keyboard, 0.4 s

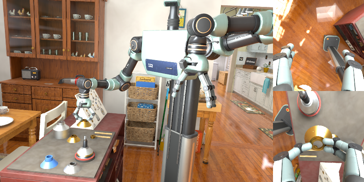R -300 479 1257, 0 100 0, -100 0 1, 26, tips 0 -24 130, 12 18 130, -12 20 131. L 197 167 704, 0 100 0, -64 0 76, 126, tips 0 75 145, 12 -74 147, -12 -74 147. Base. Camera 667, 1 21 98, 100 -5 0

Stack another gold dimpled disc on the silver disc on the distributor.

R> d24 r11 s82 l1 x15
